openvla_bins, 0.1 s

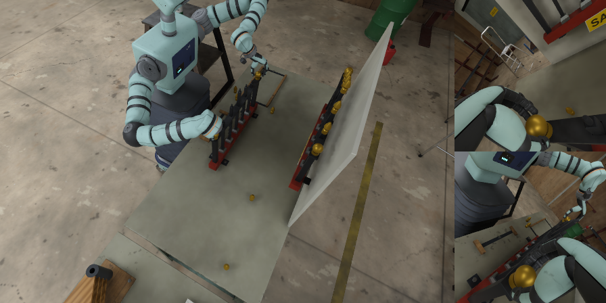R -49 -71 954, -3 55 84, 31 -79 53, 32, tips 13 17 105, 20 62 105, 5 62 105. L 151 -379 1159, -3 55 84, -99 9 -10, 33, tips 13 -17 105, 20 -62 106, 6 -61 106. Base. Camera 1015, 4 -54 -84

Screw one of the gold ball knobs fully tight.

128 129 128 128 128 128 101 128 128 128 128 128 128 128 128 128 128 129 128 128 128 128 104 128 128 128 128 128 128 128 128 128 128 128 128
